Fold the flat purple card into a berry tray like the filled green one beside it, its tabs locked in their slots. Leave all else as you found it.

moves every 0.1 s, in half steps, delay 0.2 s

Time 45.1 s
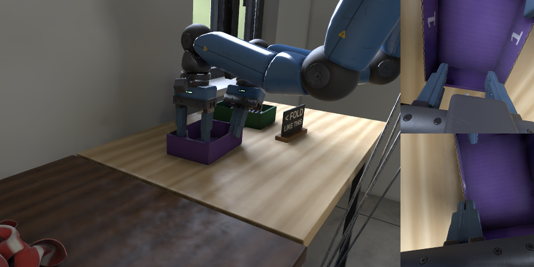C519 R524576470475588460415500553001e618529480 L498574456498600497585500448060e557523404

L493512484
L494518490
L498518496
L498518499
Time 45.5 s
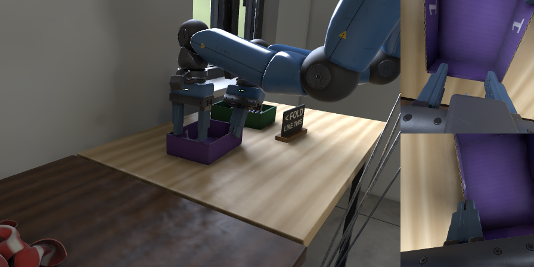C519 R524576470475588460415500553001e618529480 L496572453498600497585500448060e557523403

L498520499
hold
hold
hold
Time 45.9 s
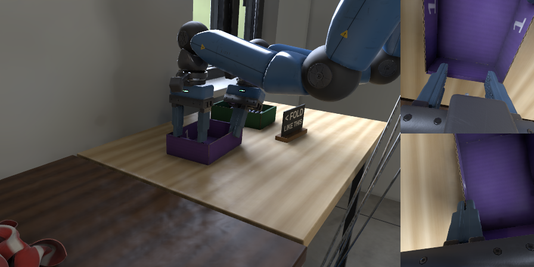C519 R524576470474588461415499553001e618529480 L496572453498600497585500447060e557523403

R500500500498498499540 L499502495504500500500
R500500500498498499540 L500484491511500501500
R502500501499500497540 L501472487516500504500
R502500501500500500540 L504468484517500507500
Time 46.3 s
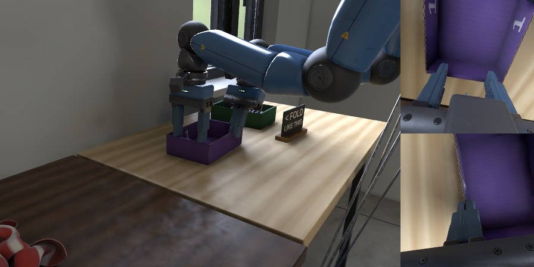C519 R524576470475588460415499552001e618529480 L496572452498600499585501447060e557524402

R500498500500500500530 L505472482518500508500
R502492501502500501500 L505476482518500508500
R510462510509502505500 L503482483517500510500
R520432521517506510500 L503486483517500510500
